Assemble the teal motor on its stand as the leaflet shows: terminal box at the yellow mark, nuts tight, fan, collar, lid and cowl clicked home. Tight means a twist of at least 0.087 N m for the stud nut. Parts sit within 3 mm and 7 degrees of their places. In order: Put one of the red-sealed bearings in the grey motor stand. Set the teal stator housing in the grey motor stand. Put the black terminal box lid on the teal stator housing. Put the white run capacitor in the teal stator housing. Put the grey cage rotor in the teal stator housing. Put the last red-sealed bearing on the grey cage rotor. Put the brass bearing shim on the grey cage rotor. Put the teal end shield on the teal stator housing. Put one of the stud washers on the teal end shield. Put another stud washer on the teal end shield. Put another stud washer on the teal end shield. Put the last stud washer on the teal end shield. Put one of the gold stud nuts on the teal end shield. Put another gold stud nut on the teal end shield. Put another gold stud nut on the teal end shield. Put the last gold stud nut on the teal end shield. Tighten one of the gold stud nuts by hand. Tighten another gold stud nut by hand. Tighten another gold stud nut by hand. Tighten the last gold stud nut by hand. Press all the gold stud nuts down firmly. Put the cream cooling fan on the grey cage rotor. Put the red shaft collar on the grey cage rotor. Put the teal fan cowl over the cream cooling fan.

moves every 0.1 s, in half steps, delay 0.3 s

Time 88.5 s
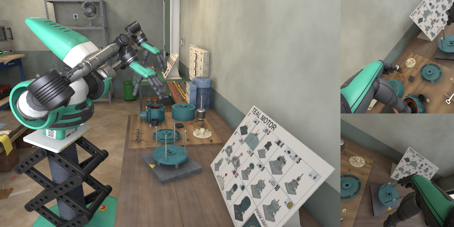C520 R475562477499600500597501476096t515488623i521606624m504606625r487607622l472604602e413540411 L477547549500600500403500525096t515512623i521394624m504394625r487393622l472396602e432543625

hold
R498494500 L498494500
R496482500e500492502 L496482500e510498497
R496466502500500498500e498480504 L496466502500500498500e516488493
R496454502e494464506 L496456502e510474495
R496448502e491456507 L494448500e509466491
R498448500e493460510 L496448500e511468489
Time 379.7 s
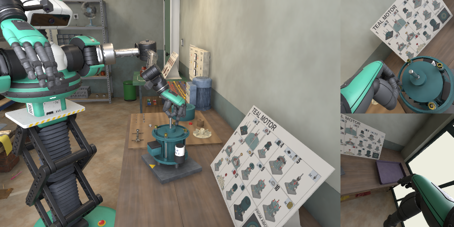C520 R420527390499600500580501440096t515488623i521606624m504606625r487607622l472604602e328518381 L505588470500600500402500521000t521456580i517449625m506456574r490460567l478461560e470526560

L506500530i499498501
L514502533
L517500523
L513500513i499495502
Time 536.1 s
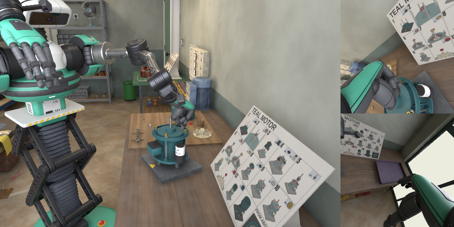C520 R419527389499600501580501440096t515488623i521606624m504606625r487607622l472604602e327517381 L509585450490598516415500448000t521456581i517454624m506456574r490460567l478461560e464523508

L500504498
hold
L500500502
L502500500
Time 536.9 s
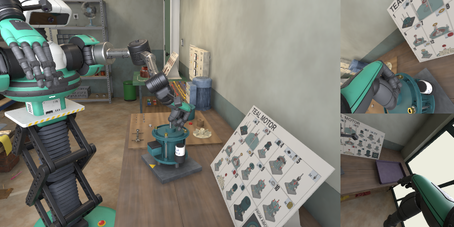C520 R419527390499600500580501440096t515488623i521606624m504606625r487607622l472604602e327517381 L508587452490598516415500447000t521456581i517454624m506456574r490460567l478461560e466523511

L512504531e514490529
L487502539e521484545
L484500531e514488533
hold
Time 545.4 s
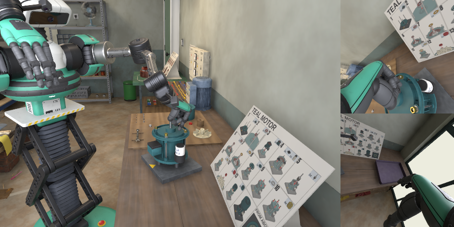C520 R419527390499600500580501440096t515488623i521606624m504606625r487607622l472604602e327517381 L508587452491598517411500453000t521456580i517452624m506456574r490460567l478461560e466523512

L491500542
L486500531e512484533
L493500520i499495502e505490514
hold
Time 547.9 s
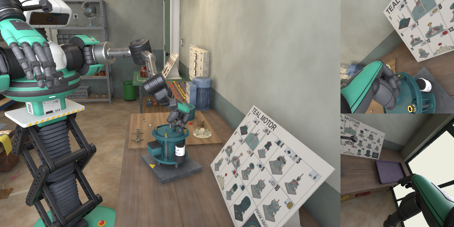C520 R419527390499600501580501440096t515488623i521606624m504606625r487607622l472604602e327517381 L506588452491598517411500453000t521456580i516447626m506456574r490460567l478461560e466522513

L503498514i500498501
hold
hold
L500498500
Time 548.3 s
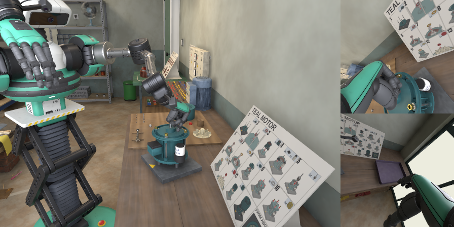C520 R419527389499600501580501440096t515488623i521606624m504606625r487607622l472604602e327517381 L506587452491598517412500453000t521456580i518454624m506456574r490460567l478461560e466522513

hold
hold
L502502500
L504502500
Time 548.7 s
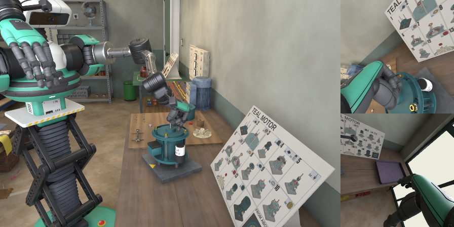C520 R419527390499600501580501440096t515488623i521606624m504606625r487607622l472604602e327517381 L506587453491598517412500453000t521456580i518453624m506456574r490460567l478461560e467522514

hold
hold
hold
L498486500500502500500
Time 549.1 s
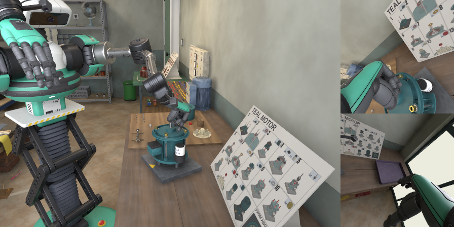C520 R419527390499600500580501440096t515488623i521606624m504606625r487607622l472604602e327517381 L507587453491598517412500453000t521456580i518453624m506456574r490460567l478461560e467522514

L498474498498508500500
L496480498498518500500
L492494497496528500500
L490500497496534498500e510486537
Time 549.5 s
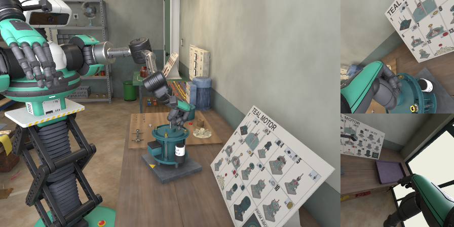C520 R419527389499600501580501440096t515488623i521606624m504606625r487607622l472604602e327517381 L507585452492598517411500455000t521456580i518453624m506456574r490460567l478461560e467522514

L490500497496536498500e508484535
L490500497496536500500e508488537
L490496495494536502500
L488504497494536502500
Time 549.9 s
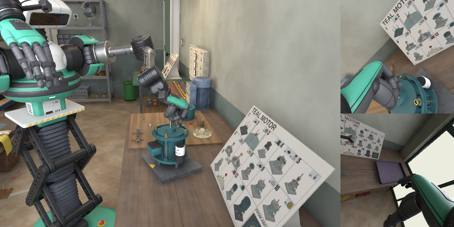C520 R419528390499600501580501440096t515488623i521606624m504606625r487607622l472604602e327517381 L506584452497599516403501475000t521456580i518453624m506456574r490460567l478461560e468519520

L490500495494536500500
L492500497494536500500
L492500497494536502500
L492498497494536502500
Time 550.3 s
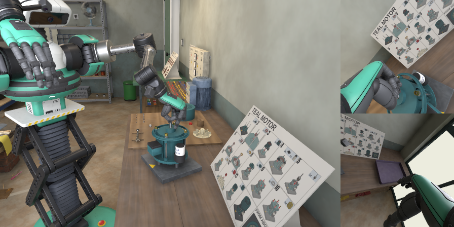C520 R419527390499600501580501440096t515488623i521606624m504606625r487607622l472604602e327517381 L504584451500599512400500503000t521456580i518453624m506456574r490460567l478461560e470517528

L492500497494536502500
L490500497496536504500e502498534
L490500495496536504500e500498532
L492500495494536502500e500502532
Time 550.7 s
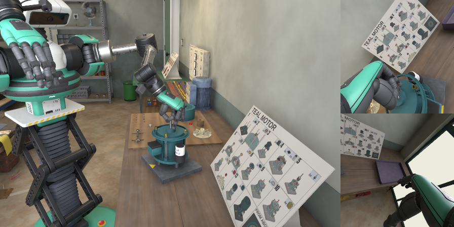C520 R419527390499600501580501440096t515488623i521606624m504606625r487607622l472604602e327517381 L502584450503600508405500530000t521456580i518453624m506456574r490460567l478461560e471518536

L492500497494536504500
L492500497496536504500
L494500498496536504500
L494498498496534504500
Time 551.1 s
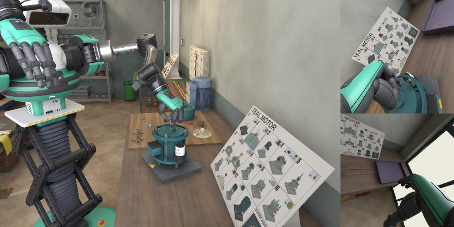C520 R419527390499600501580501440096t515488623i521606624m504606625r487607622l472604602e327517381 L501584448503600504416500555000t521456580i518453624m506456574r490460567l478461560e471518543

L494500496496530504500
L496514498498520504500
L498524500
L498518500500502500500
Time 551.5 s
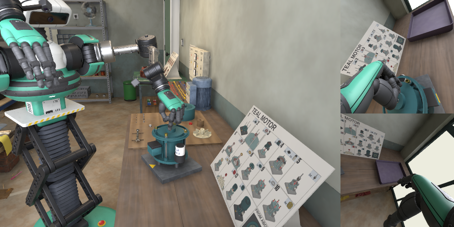C520 R419527390499600501580501440096t515488623i521606624m504606625r487607622l472604602e327517381 L499584448501600501434500575000t521456580i518453624m506456574r490460567l478461560e471520549

hold
hold
hold
hold
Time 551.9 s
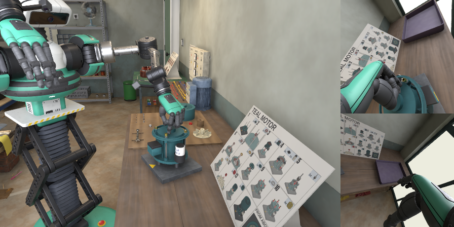C520 R419527390499600501580501440096t515488623i521606624m504606625r487607622l472604602e327517381 L499588447500600500439500579000t521456580i518453624m506456574r490460567l478461560e471522549

L497502488
L494504476498500500500
L486502475
L477500478e501494480
L467498482i500501500
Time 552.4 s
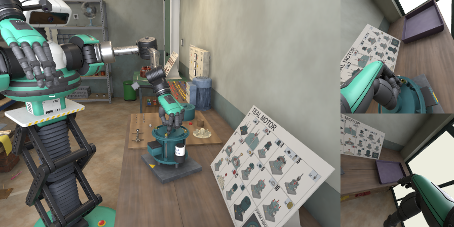C520 R419527390499600500580501440096t515488623i521606624m504606625r487607622l472604602e327517381 L498588446500600500439500579000t521456580i518452624m506456574r490460567l478461560e471522548

L468500494
L485496509i500505498
L503498520
L517500523i500499500
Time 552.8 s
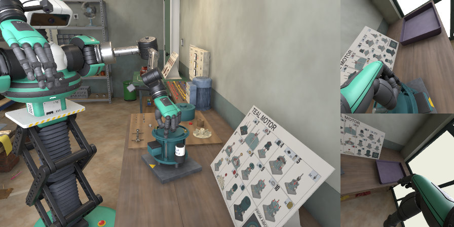C520 R419528389499600501580501440096t515488623i521606624m504606625r487607622l472604602e327517381 L494589442500600500439500579000t521456580i517450625m506456574r490460567l478461560e472522545

L523502520i500498501
L531500514i500498501
L526500504
L513500491i499496501
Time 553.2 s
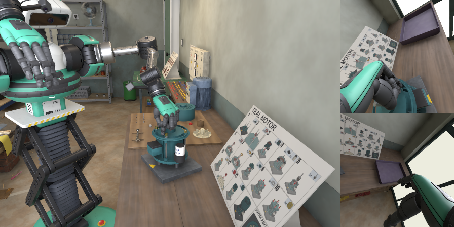C520 R419527390499600500580501440096t515488623i521606624m504606625r487607622l472604602e327517381 L494588445500600499439501579000t521457581i518457623m506456574r490460567l478461560e471522547

L497500482i499497501
L483498479i499498501
L473498480
L469500484e499490486
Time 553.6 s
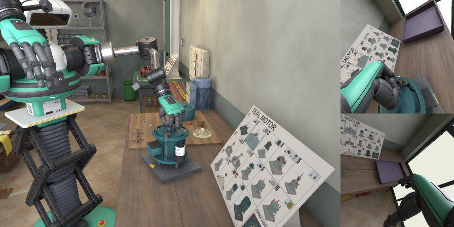C520 R419527390499600500580501440096t515488623i521606624m504606625r487607622l472604602e327517381 L499589445500600500439500579000t521456580i518454624m506456574r490460567l478461560e472522548

L470500494i500503499e498490494
L485498509i501506498e499498508
L501502520i500503499e499502518
Re502504500 L517500521i500501500e499506516
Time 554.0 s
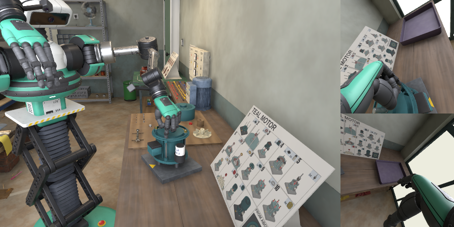C520 R419527389499600501580501440096t515488623i521606624m504606625r487607622l472604602e327517381 L494588442500600499439501579000t521456580i517449626m506456574r490460567l478461560e472522545

L527496520i500502500e499500514
L533504518502498500500i500498501
L530496506i499494502
L513500493i499493502
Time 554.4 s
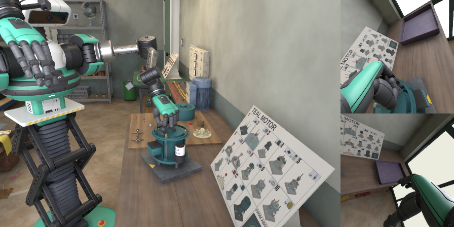C520 R419527389499600501580501440096t515488623i521606624m504606625r487607622l472604602e326516381 L494588444500600499439501580000t521456580i518457623m506456574r490460567l478461560e471521547

L495500482i499498501
L483498477i500498501
L475498478i500498501
L469500486
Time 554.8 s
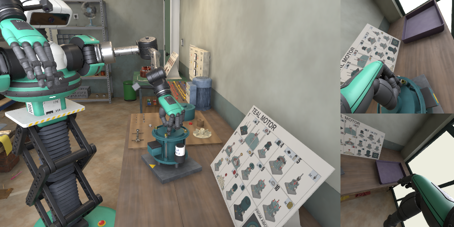C520 R419527390499600500580501440096t515488623i521606624m504606625r487607622l472604602e327517381 L499589445500600500439500579000t521456580i518454624m506456574r490460567l478461560e471522548

L472500496
L485498509i500504499
L503498518i500502499
L517500521
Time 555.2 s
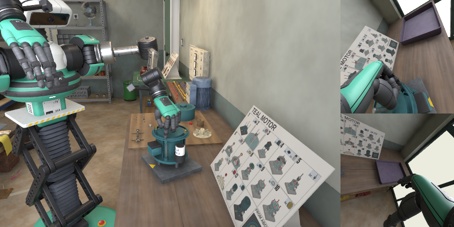C520 R419527389499600501580501440096t515488623i521606624m504606625r487607622l472604602e327517381 L494589442500600500439500579000t521456580i517449626m506456574r490460567l478461560e472522545

L525500522
L533500516i499498501
L528500506i499494502e500496500
L513500493e501496486
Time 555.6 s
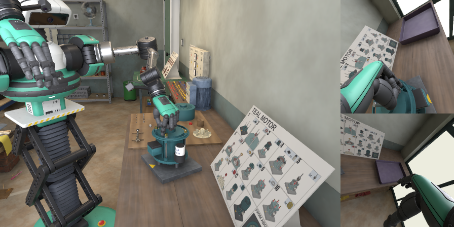C520 R419527389499600501580501440096t515488623i521606624m504606625r487607622l472604602e327517381 L494589445500600500439500579000t521457580i518457623m506456574r490460567l478461560e472522547

L497500482i500498501e501496480
L485498477
L475500480i500502500
L471498488
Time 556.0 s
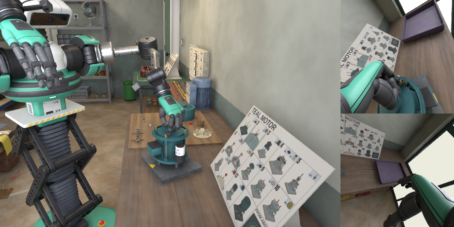C520 R419527390499600500580501440096t515488623i521606624m504606625r487607622l472604602e327517381 L499589445500600500439500579000t521456580i517451625m506456574r490460567l478461560e471522548

L472500496
L485500509i501506498
L501498520i500503499
L517498523i500501500
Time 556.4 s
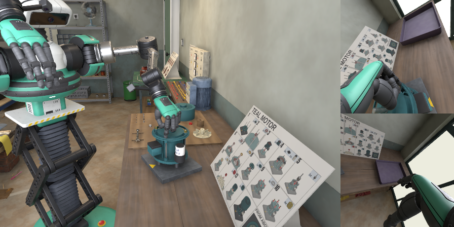C520 R419527389499600501580501440096t515488623i521606624m504606625r487607622l472604602e327517381 L494589442500600500439500579000t521456580i517449625m506456574r490460567l478461560e472521544

L525500520i500501500
L531500516i500498501
L528500506i499495502
L513500491i499495502
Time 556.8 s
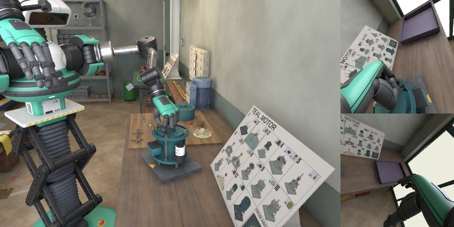C520 R419527389499600501580501440096t515488623i521606624m504606625r487607622l472604602e327517381 L494588445500600500439500579000t521456580i518457623m506456574r490460567l478461560e471521547

L495500482i499498501
L483500479i500499500
L475500480
L469498486e499490488
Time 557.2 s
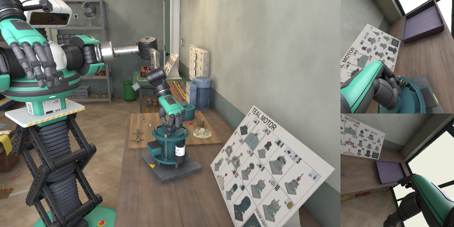C520 R419527390499600500580501440096t515488623i521606624m504606625r487607622l472604602e327517381 L499589445500600500439500579000t521456580i517452624m506456574r490460567l478461560e471522548

Re500500500 L472500496i501506498
L485498509
L501504520
L517496519
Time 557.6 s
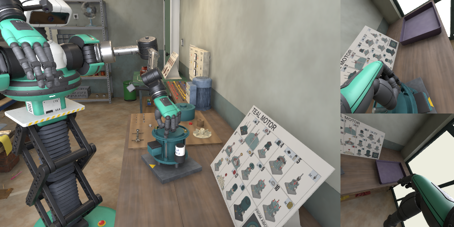C520 R419527389499600500580501440096t515488623i521606624m504606625r487607622l472604602e327516381 L494588442500600500439500579000t521456580i517449625m506456574r490460567l478461560e472521545

L525500520i499497501
L533500516i499496502e499498508
L530500508e500498498
L514502493e501498490
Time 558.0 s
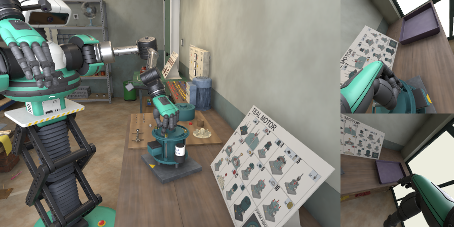C520 R419527389499600501580501440096t515488623i521606624m504606625r487607622l472604602e327517381 L494589445500600500439500579000t521456580i518457622m506456574r490460567l478461560e471522547

L497498480
L481502479i500501500
L475498480
L471498486
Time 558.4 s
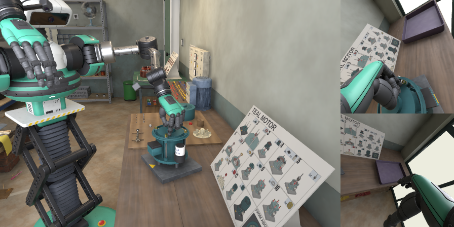C520 R419527390499600500580501440096t515488623i521606624m504606625r487607622l472604602e327517381 L499589445500600500439500579000t521456580i517451625m506456574r490460567l478461560e471521548

L472500496i501505498
L485500511i501505498
L501500520i500501500
L515500521
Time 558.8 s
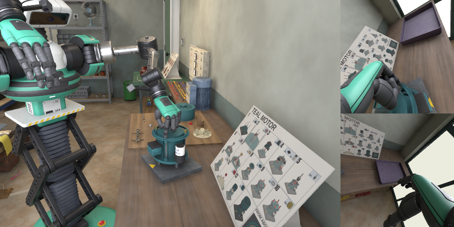C520 R419527389499600501580501440096t515488623i521606624m504606625r487607622l472604602e327517381 L494589441500600500439500579000t521456580i517451625m506456574r490460567l478461560e472521544

L523500520
L531500516i499496502
L528500508
L516500501i499495502
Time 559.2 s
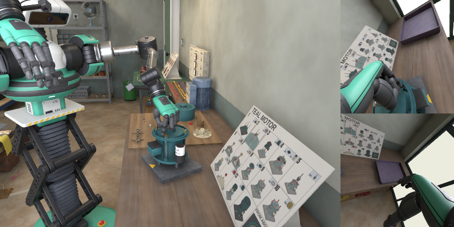C520 R419527390499600501580501440096t515488623i521606624m504606625r487607622l472604602e327517381 L494589445500600500439500579000t521456580i518457623m506456574r490460567l478461560e471522547

Li500498501
Li500499500
hold
hold
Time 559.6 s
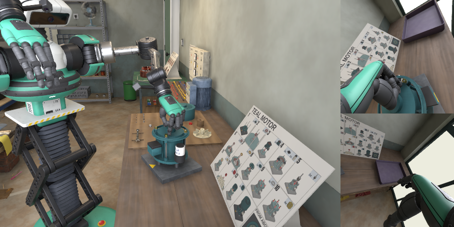C520 R419527390499600501580501440096t515488623i521606624m504606625r487607622l472604602e327517381 L499589447500600500439500579000t521456580i517452625m506456574r490460567l478461560e471522549

hold
L497500490i500498501
L491500481
L483498479e501494478
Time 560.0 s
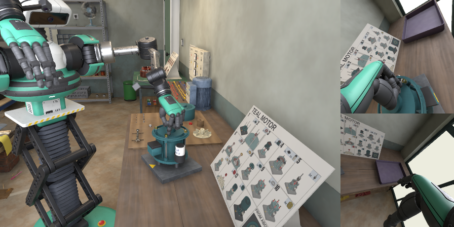C520 R419527390499600501580501440096t515488623i521606624m504606625r487607622l472604602e327517381 L499589447500600500439500579000t521456580i518455624m506456574r490460567l478461560e471522549

L475498478i499498501e499488482
Re500498500 L467500482e501494488
L468500494
L483504511i500504499
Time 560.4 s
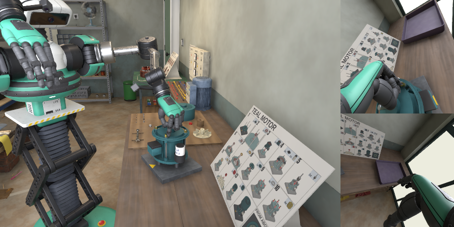C520 R420527390499600500580501440096t515488623i521606624m504606625r487607622l472604602e327517381 L498589444500600500438500579000t521456580i517449625m506456574r490460567l478461560e472522546

L503494518
L517500523i500499500
L525502522
L533500518i500498501
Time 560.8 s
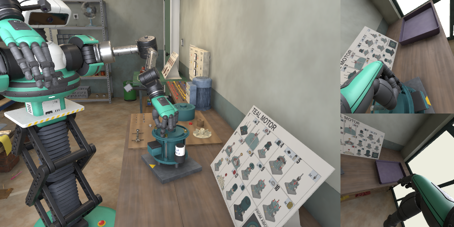C520 R419527389499600501580501440096t515488623i521606624m504606625r487607622l472604602e327517381 L493588443500600500439500579000t521456580i517453624m506456574r490460567l478461560e472521545

L528500506i499496502
L515500491
L495500480i500499500
L483500479
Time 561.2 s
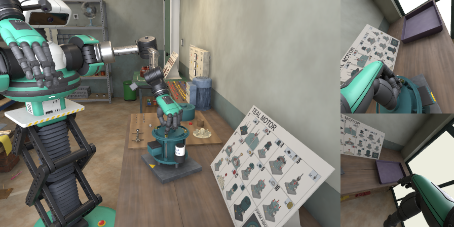C520 R419527390499600500580501440096t515488623i521606624m504606625r487607622l472604602e327517381 L498588447500600500439500579000t521456580i518454624m506456574r490460567l478461560e471522549

L475500480
L467500486i500499500
L466500496i500501500
L483498509i500501500
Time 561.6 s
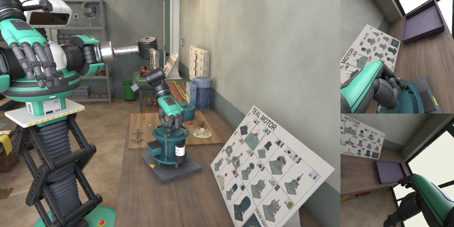C520 R419527390499600501580501440096t515488623i521606624m504606625r487607622l472604602e327517381 L498589443500600500438500579000t521456580i517450625m506456574r490460567l478461560e472522546

L501498518i500499500e499496514
L517500523e497494518
Re496498500 L525502522
L533498516i499497501
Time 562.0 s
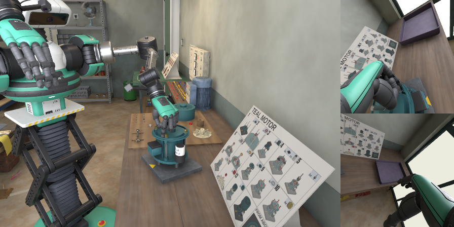C520 R419527389499600501580501440096t515488623i521606624m504606625r487607622l472604602e327517381 L493588443500600500439500579000t521456580i517451625m506456574r490460567l478461560e472522545

L526508508
L515498489i499495502
L495500480i500499501e501494480
L483498479e501494478
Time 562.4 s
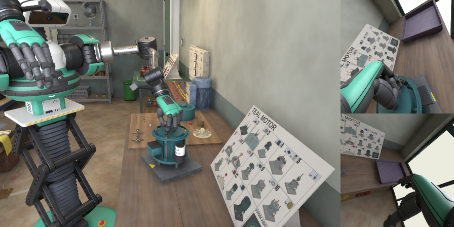C520 R419527390499600500580501440096t515488623i521606624m504606625r487607622l472604602e327517381 L498589447500600500439500579000t521456580i518454624m506456574r490460567l478461560e471522549

L475498482i500499500e501496482
L471500488i500504499e501498490
Re498496500 L472500496e500496498
L487498509i501504499
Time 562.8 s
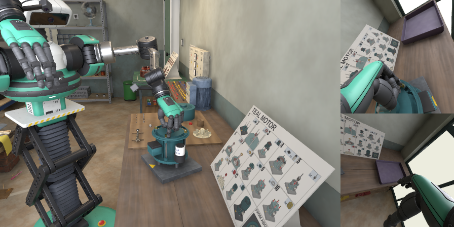C520 R419527389499600501580501440096t515488623i521606624m504606625r487607622l472604602e327517381 L497589443500600500439500579000t521456580i517448626m506456574r490460567l478461560e472521546

L501496520i500502499
L515504523i500501500
L525500520i500499500
L531500514i500499501
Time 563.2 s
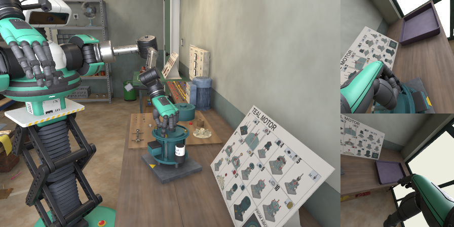C520 R419527389499600501580501440096t515488623i521606624m504606625r487607622l472604602e327517381 L493588443500600500439500579000t521456580i517453624m506456574r490460567l478461560e471520545

L528500506i499497501
L513498493i499497501
L495498482i499497501
L483498479i500499501
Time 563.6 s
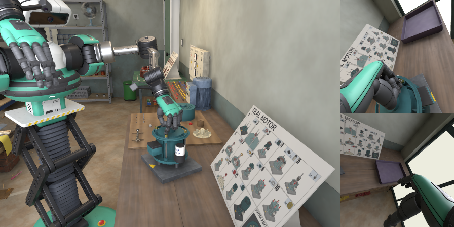C520 R419527390499600501580501440096t515488623i521606624m504606625r487607622l472604602e327517381 L498589447500600500439500579000t521456580i518455623m506456574r490460567l478461560e471521548

L475500478i500498501
L469500484
L470500494i501505499
L485498509i500505498
